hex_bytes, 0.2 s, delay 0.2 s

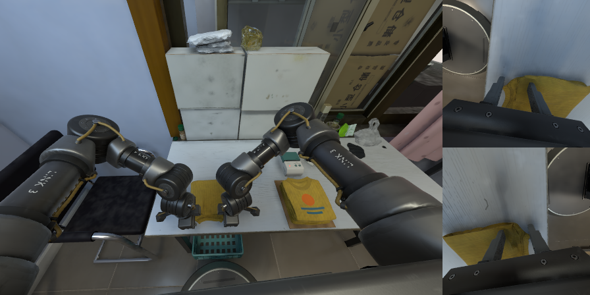R 21 636 231, -12 98 14, 5 14 -99, 47. L -113 637 224, 9 99 15, -7 -14 99, 48. Base. Camera 659, 0 71 70, 100 0 0

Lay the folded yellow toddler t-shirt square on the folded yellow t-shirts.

80580480A800800800939800800800800800800916800800800
